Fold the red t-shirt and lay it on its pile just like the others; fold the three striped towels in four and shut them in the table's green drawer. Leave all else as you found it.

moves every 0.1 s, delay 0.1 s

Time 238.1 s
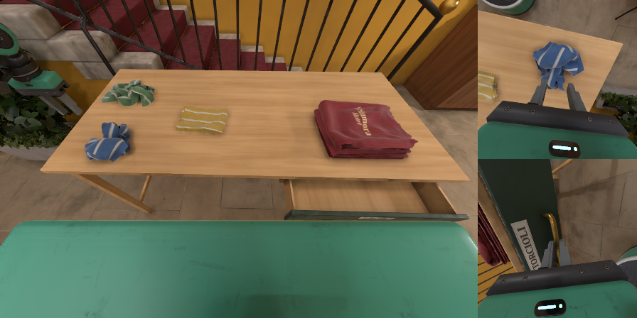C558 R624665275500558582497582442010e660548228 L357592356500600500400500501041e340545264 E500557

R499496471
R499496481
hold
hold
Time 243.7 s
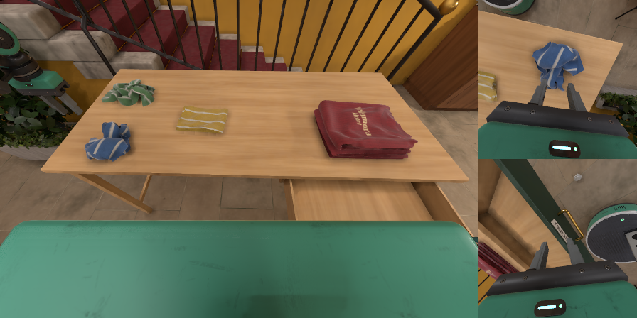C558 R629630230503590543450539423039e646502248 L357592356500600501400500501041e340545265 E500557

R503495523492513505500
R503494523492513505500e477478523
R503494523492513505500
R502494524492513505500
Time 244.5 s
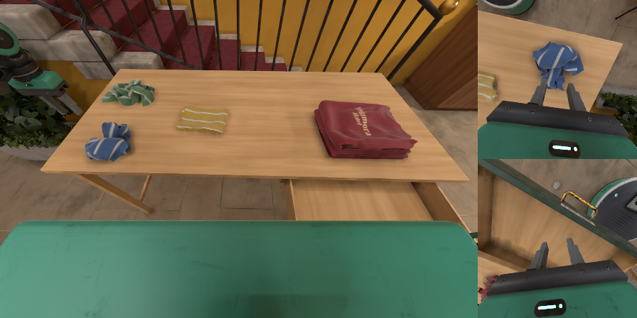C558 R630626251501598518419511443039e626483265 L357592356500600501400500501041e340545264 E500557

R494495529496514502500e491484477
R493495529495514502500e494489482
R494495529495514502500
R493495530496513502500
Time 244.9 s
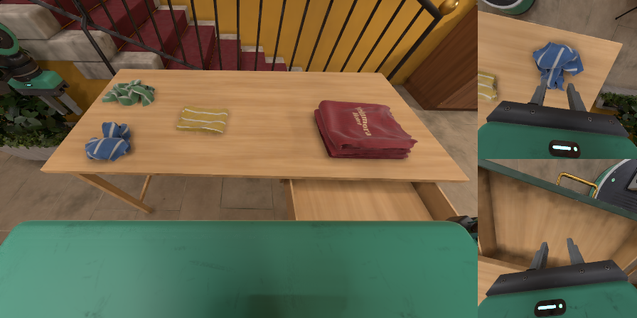C558 R627623266502600509407505463039e621476258 L357592356500600501400500501041e340545265 E500557

R493495530496513502500
R494495529495513502500e498499504
R494495527496513502500e501501501
R497497516498508501500e501502501
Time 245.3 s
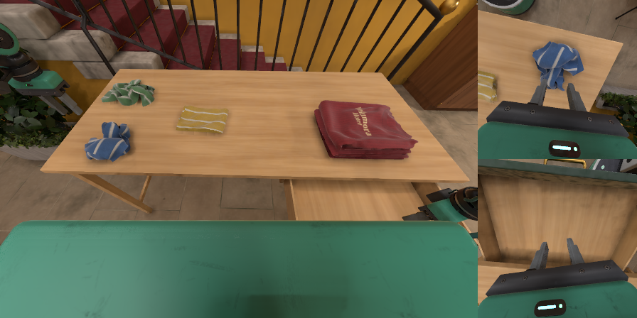C558 R625622277501600501402501479039e619475260 L358592356500600500400500501041e340545264 E500557

R499499504e501501501
Re501501500
hold
hold
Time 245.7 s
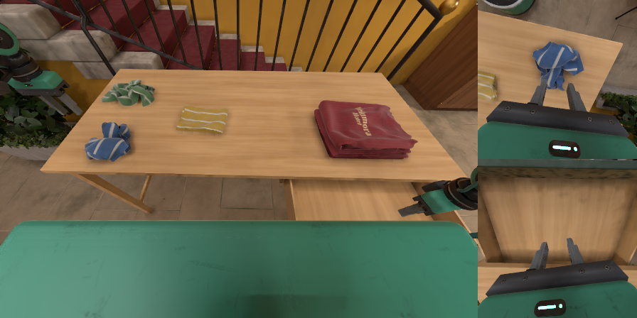C558 R624621280500600500401500484039e619475260 L357592356500600501400500501041e340545264 E500557

hold
R501500499
hold
R501500499
R501500499
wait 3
R500500501501501500500
R498500505503501501500
R497499510506502502500
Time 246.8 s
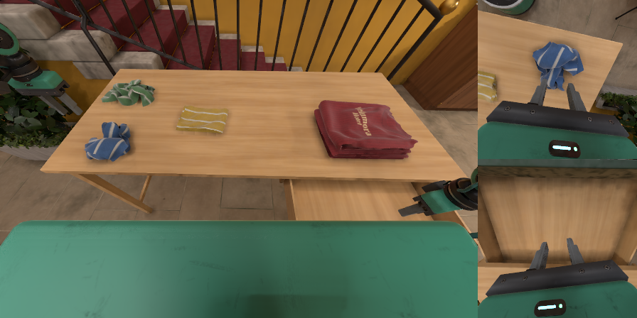C558 R624621280500600501401500485039e619476260 L357592356500600501400500501041e340545264 E500557

R496498515509503503500
R495498519511504504500
R495496523513505505500
R495494527515505505500
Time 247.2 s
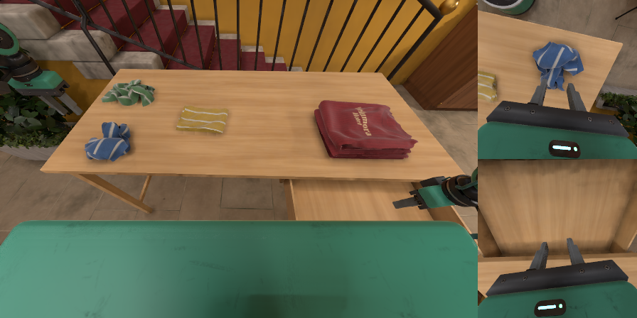C558 R622621287496599513401497489039e623477255 L357592356500600500400500501041e340545264 E500557

R496491531518506505500
R498488535519508505500
R500485537520509505500e519516472
R502482538521510504500e522520468
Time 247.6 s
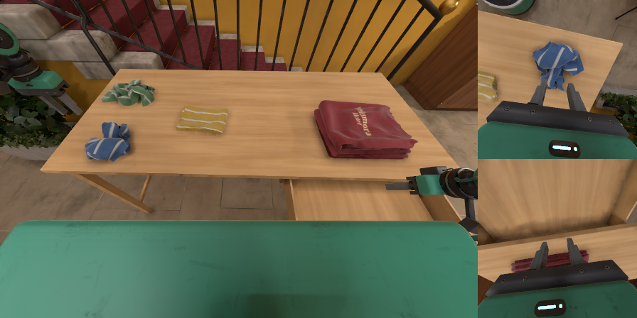C558 R620617301491592538400492497039e629481244 L357592356500600501400500501041e340545264 E500557

R505479537522511504500e522523469
R508477536521512504500e522526471
R510475536521514503500e522531472
R512475533519515503500e522534475
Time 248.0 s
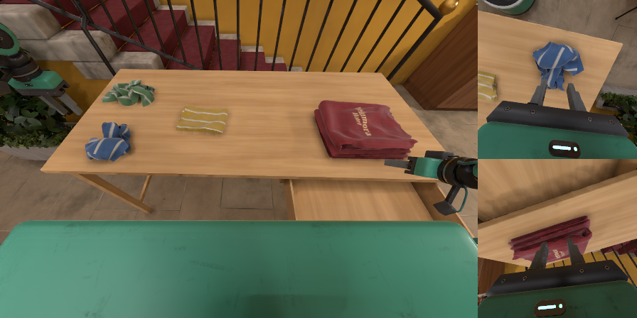C558 R622608318495575566402484510039e639490230 L357592356500600501400500501041e340545264 E500557

R514476529517516503500e522537478
R515478525515516503500e521541481
R514481521511516503500e520543486
R511484519508516504500e519544491
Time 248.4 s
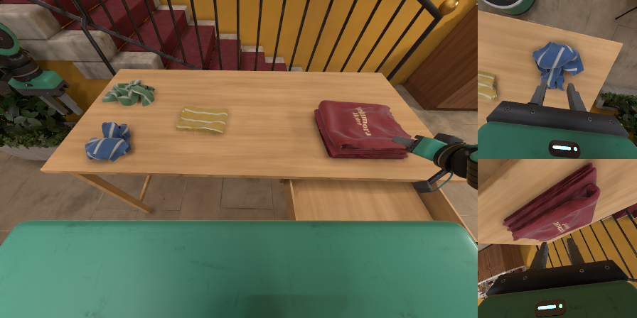C558 R628598331510556582407475528039e648506220 L357592356500600500400500501041e340545265 E500557

R507488516505515505500e518545497
R502492513502513505500e516545502
R496494511498510506500e513543508
R489497510495508506500e513541512
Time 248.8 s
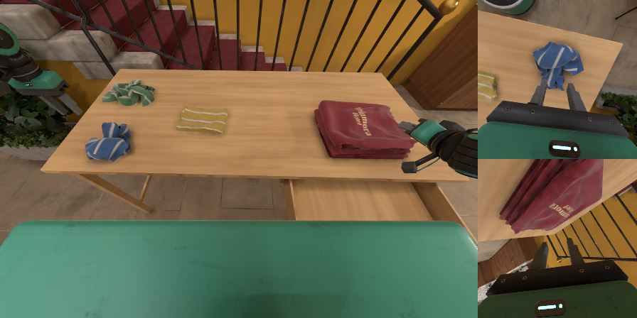C558 R632592339525551582418466546039e655525217 L357592356500600501400500501041e340545265 E500557

R483498508493505506500e510539519
R477498507491501506500e509535520
R471496505489498506500e507532525
R467495503488495505500e505527528
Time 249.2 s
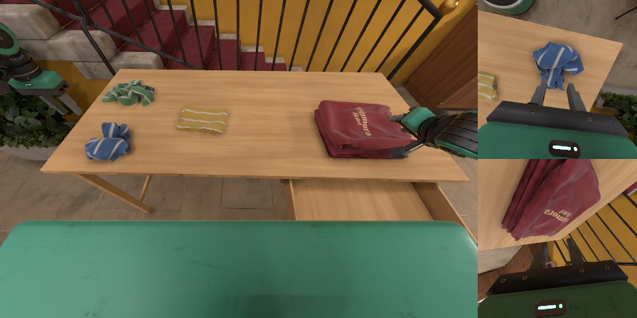C558 R625591343525562575425464555039e660541224 L357592356500600501400500501041e340545264 E500557

R464493500488492504500e504522530
R462492497487490504500
R462489495488488503500
R463488493488486501500
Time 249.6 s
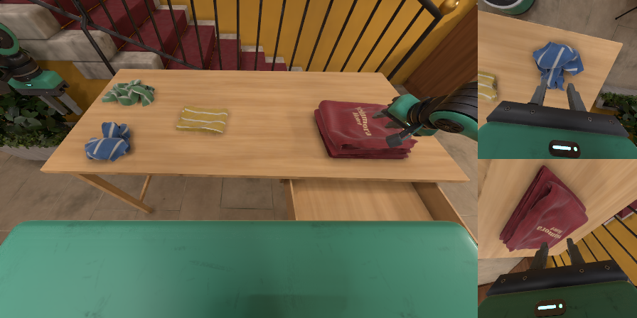C558 R607588343512578562420471552039e661552239 L357592356500600501400500501041e340545264 E500557

R465486491489485500500
R468485489490485500500e497502528 Le501500502
R472485487491485499500e498498526
R475485486491485499500e497498524
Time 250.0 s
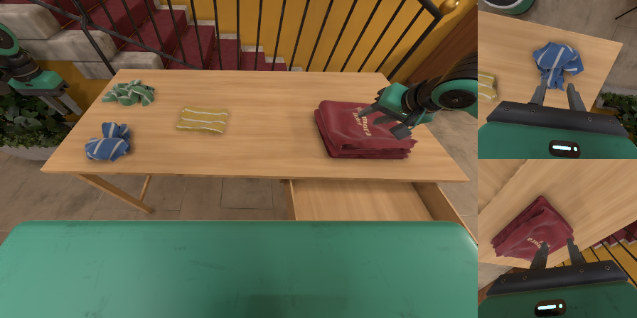C558 R594583339501586551411478539039e660555249 L357592356500600501400500501041e340545264 E500557

R478487486492486499500e496499523
R482488488494488498500e496498520
R485489489495490498500e496496516 Le501499503
R489491490496491499500
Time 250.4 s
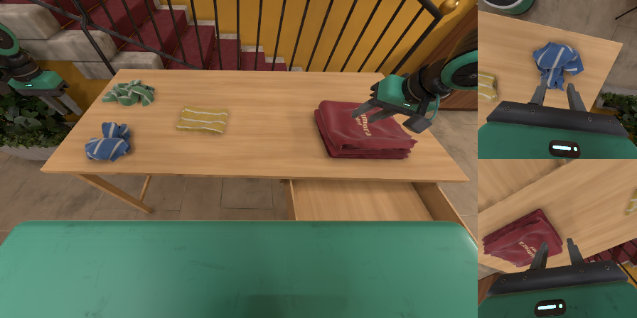C558 R584577334494591540404484522039e659554258 L357592356500600500400500501041e340545264 E500557

R492493492497493499500
R495495494498496499500
R497497496499498500500
R499499498499499500500
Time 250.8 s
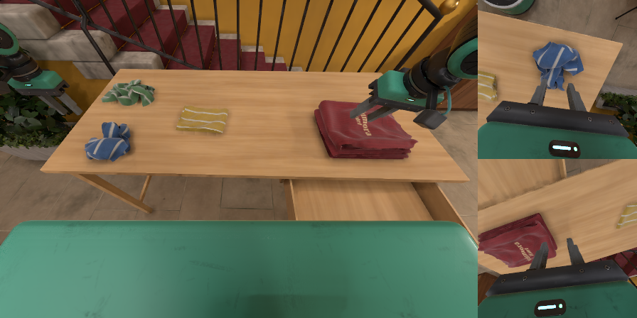C558 R581574331492593535402487512039e658552261 L357592356500600501400500501041e340545264 E500557

hold
hold
R483506510499500500503
R466513520497500500500
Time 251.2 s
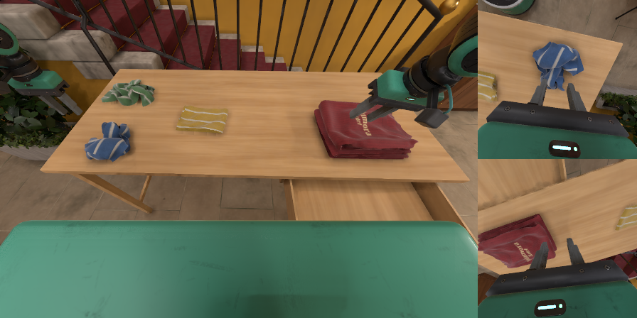C558 R580574331492594534401487511039e658552262 L357592356500600501400500501041e340545264 E500557

R459516525495500500500e477504558
R459515524496500500500e474502553
R459514523496500500500
R460514522496500500503
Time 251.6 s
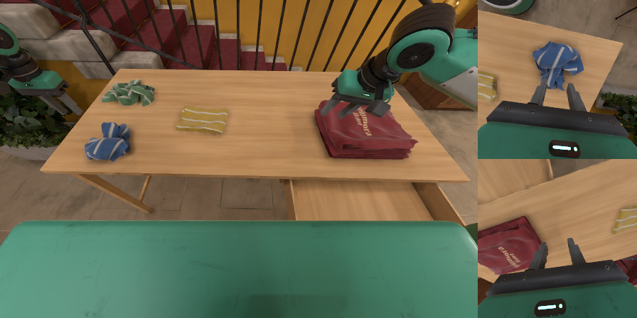C558 R564581340492596528401488512042e649554284 L357592356500600500400500501041e340545264 E500557

R460515523497500500500
R460516524497499500500
R460515523496499500500
R460515523496500500500
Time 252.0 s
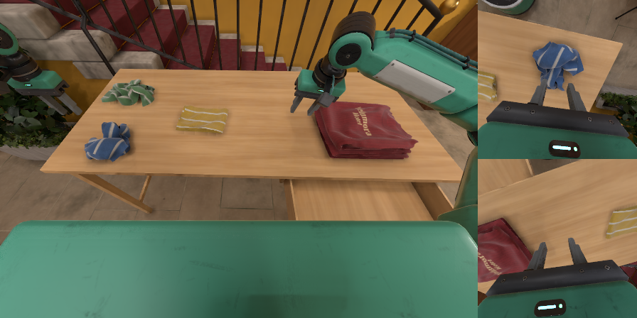C558 R544588353492597521401489512045e630557309 L357592356500600501400500501041e340545264 E500557

R460514523497500501500e462504531
R460515523497500501504
R461514524497500501500
R461514524496500500500
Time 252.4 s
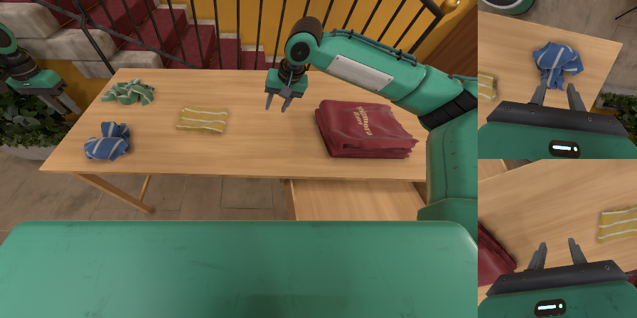C558 R528593362492598515401490513049e617558319 L357591355500600500400500501041e340545264 E500557

R461514524496500500500
R462515523497500501500
R465520522498499501500
R469525522498500501503e461508512
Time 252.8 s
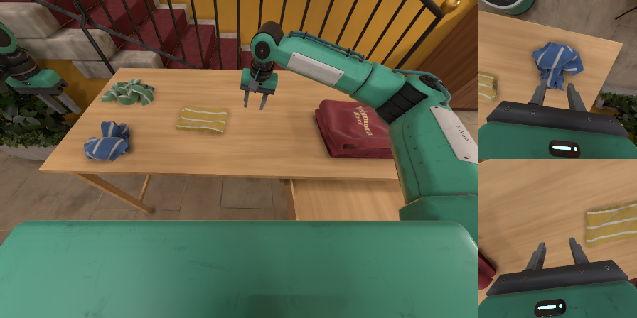C558 R510600373492599509401491514049e598561328 L358591355500600500400500501041e341545264 E500557

R472528523498500500500
R472528523498500500500
R472528522498500501500
R471527522498500501500
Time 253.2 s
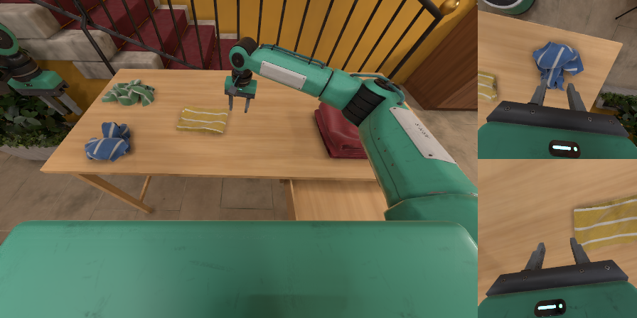C558 R496613383492600504401492514052e581566333 L358592355500600501400500501041e340545263 E500557

R472527522
R474525521499500500500
R485515513
R497505504500500501500
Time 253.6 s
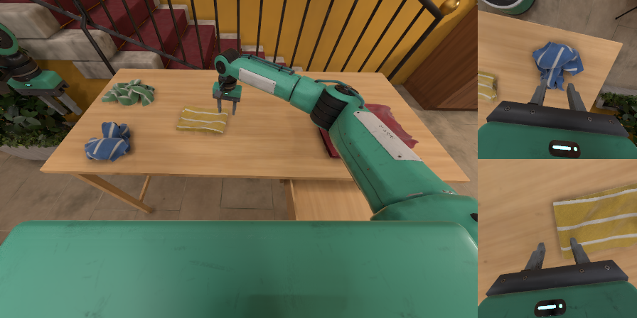C558 R482626393492600500401492514052e559571334 L358592355500600501400500501041e341545263 E500557

R503499500
hold
hold
hold
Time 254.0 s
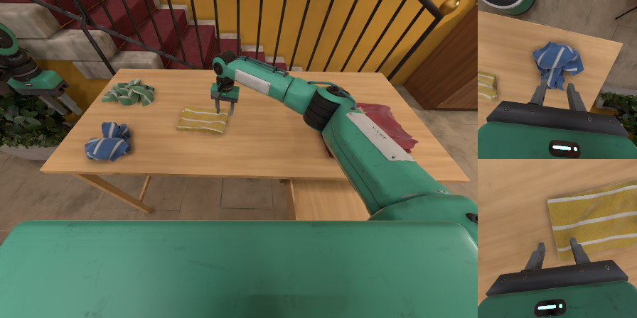C558 R482626394491600500401491514052e559571334 L358592355500600501400500501041e340545263 E500557

hold
R501498499
hold
hold
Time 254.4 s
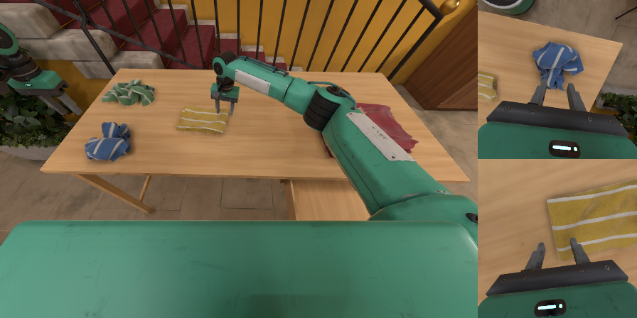C558 R482626394491600500401491514052e559571334 L358592355500600500400500501041e341545263 E500557

hold
R499508498
R498517497
R498521496
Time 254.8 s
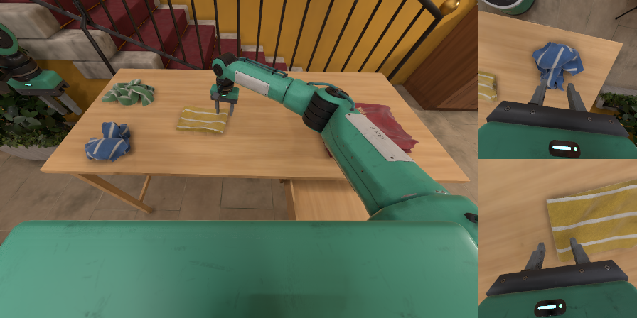C558 R481630394491600500401491514052e558573334 L358592355500600501400500501041e341545263 E500557

R498519496e494507498
R499514497
R500507498
R500506498
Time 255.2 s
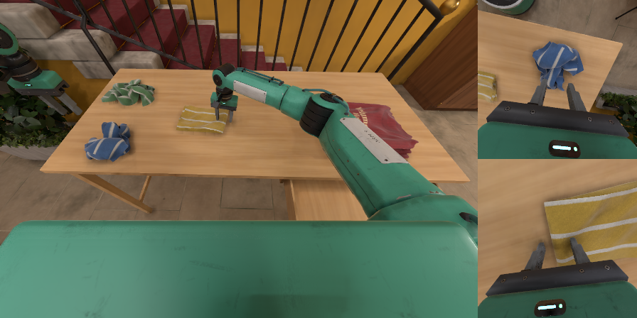C558 R481637393491600500401491514052e557576333 L358592355500600501400500501041e341545263 E500557

R501505499500500500492
R500503499
R498502500501500500486
R496501500
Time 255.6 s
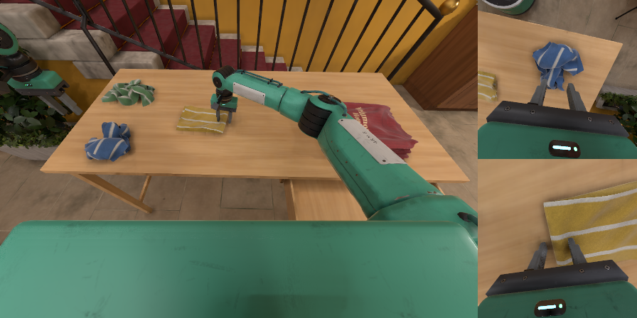C558 R480638393492600500401492514038e556577333 L358592355500600501400500501041e340545264 E500557

R495501500500500501492
R496501499
R497501499500499500492
R497500499
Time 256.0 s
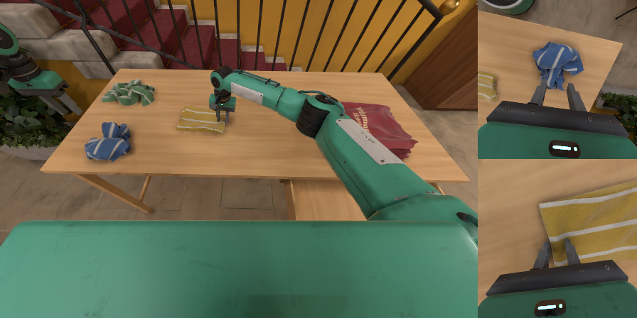C558 R478638393492600500401492514023e554577333 L358592355500600500400500501041e341545264 E500557

R497500499500500500492
R497501499
R497501499500500500492
R497501500
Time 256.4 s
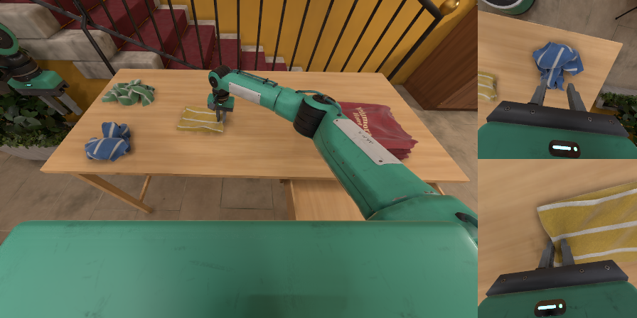C558 R477638394492600500401492514012e553576333 L358592355500600501400500501041e341545264 E500557

R497503500500500500495
R497503500500500500495
R498505500
R500503500
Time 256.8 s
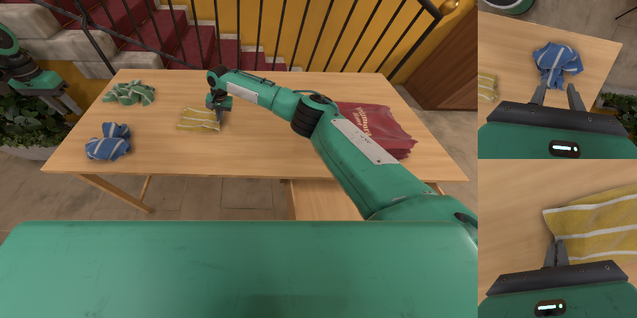C558 R475638394491600500401491513003e550576333 L358592356500600501400500501041e341545264 E500557

hold
R502501499
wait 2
R500492500
R499482500
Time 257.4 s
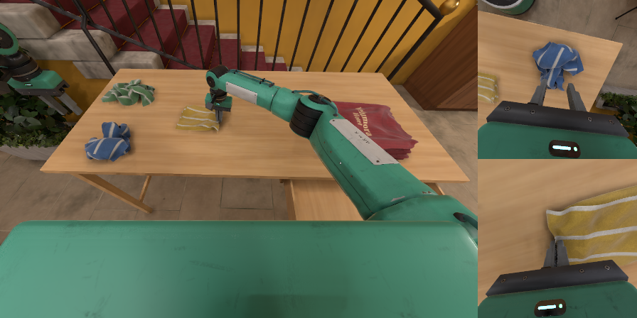C558 R474638394491600500401492513003e550576333 L358592355500600501400500501041e341545264 E500557

R498477500
R498476499
R497475498501500500500
R497473499502500499500e495484502
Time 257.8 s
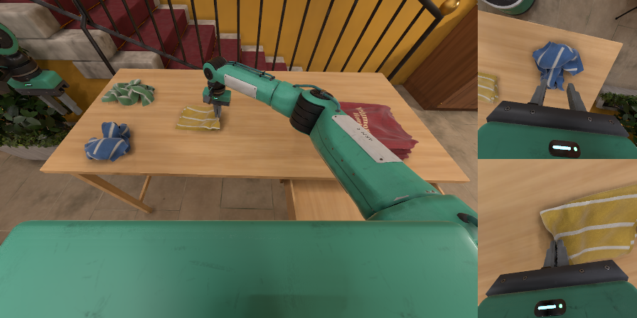C558 R473630394492600500401492513003e550572333 L358592355500600500400500501041e341545263 E500557

R498472499e494483502
R498472499502500499500e496485501
R498473499503500498500e496485500
R499474499
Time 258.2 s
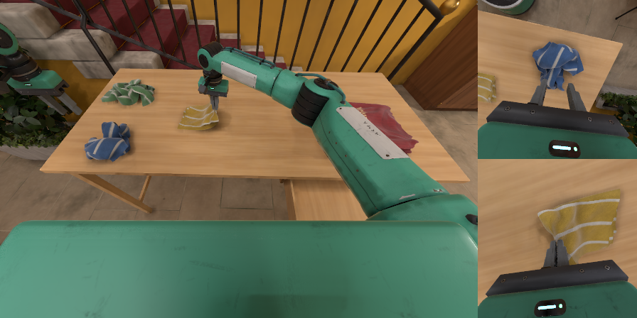C558 R472618394493600503401493513003e549565334 L358592355500600500400500501041e341545263 E500557

R499484499
R500494499
hold
R501499499501500500500
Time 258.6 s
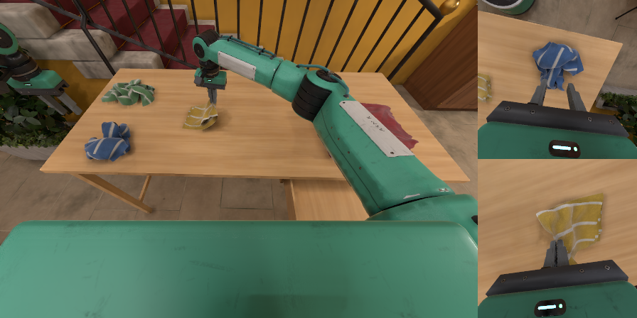C558 R471611394495600505401494513003e548561334 L358592355500600501400500501041e341545264 E500557

hold
hold
hold
hold
R502499498
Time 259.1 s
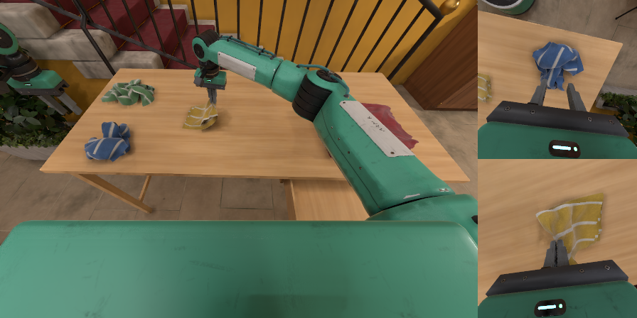C558 R471611394495600505401494513003e549561334 L358592355500600501400500501041e341545263 E500557

hold
hold
hold
R502486497501501499500
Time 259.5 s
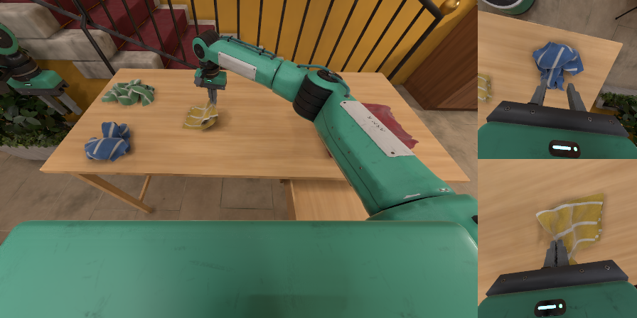C558 R471611394495600505401494513003e549561334 L358592355500600501400500501041e341545263 E500557

R502473496502501498500
R502467496502501498500
R502468495502501498500
R501468495502501498500
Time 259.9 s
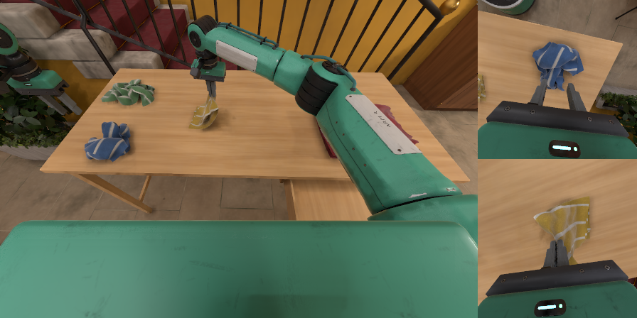C558 R472601393498600508401497515003e549557335 L358592355500600501400500501041e341545263 E500557

R503469495502501498500e496482500
R510473492502502499500e508484501
R517478489502503500500e521489501
R521479487502504501500
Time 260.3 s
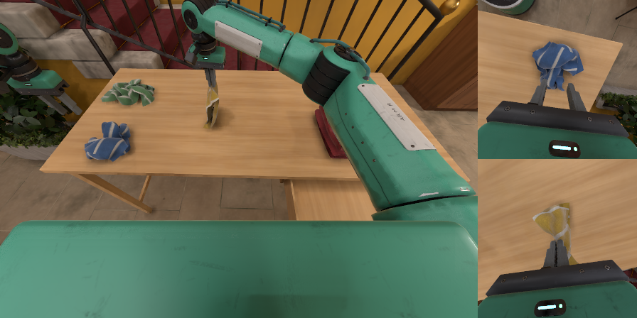C558 R475588390500599512402498518003e555548335 L358592355500600500400500501041e341545263 E500557

R521479487502504500500
R520479488502504500500
R520479488502504501500
R521479487502504501500
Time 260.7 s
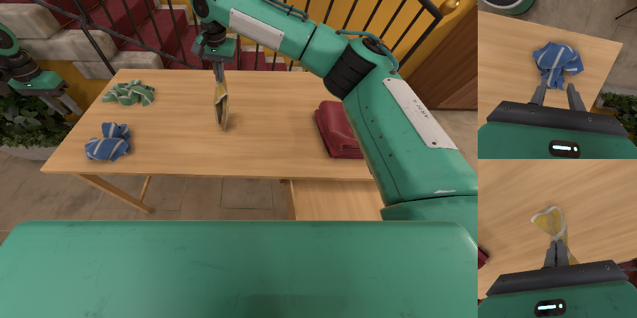C558 R483580385500599515403497523003e563546335 L358592355500600500400500501041e341545263 E500557

R522480486502504500500
R529485484501506500500
R535490482499507501500e534497495
R539492481498508502500e540487491
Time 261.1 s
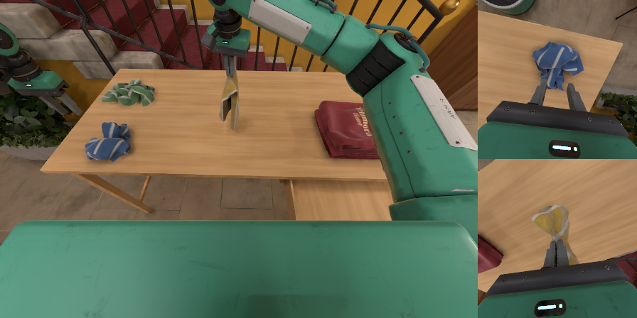C558 R496573378500599517405495532003e579543334 L358592355500600500400500501041e341545263 E500557

R540492480499508501500e540486489
R540492480499508501500
R539492480498508501500e536492487
R539493481498508501500e538486483
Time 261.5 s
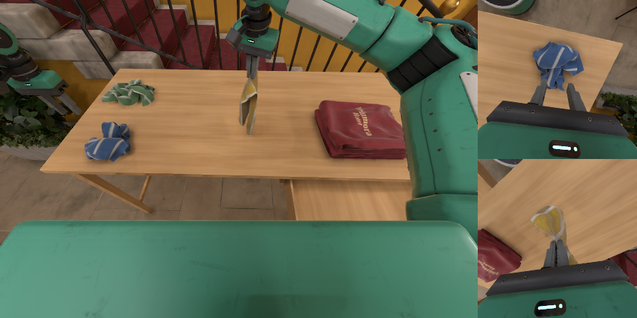C558 R513569370501599516410494543003e597538328 L358592355500600501400500501041e340545264 E500557

R539492481499509502500e537490482
R540492480498509502500
R537492481498507501500
R523496488499504500500
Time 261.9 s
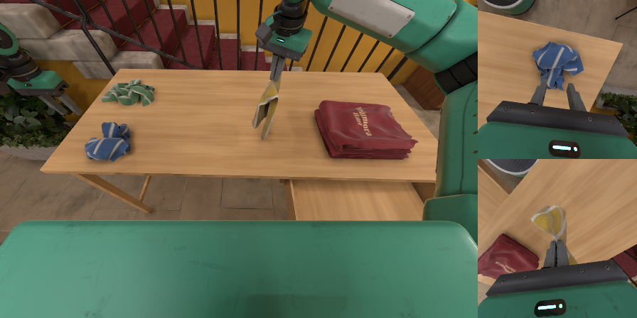C558 R527567363500599514416492553003e610536322 L358592355500600501400500501041e340545264 E500557

hold
R500499499
hold
hold
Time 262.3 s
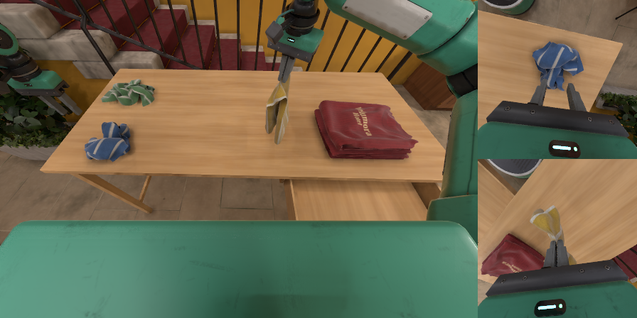C558 R531566361500599514417493555003e614536319 L358592355500600500400500501041e341545264 E500557

hold
hold
hold
hold
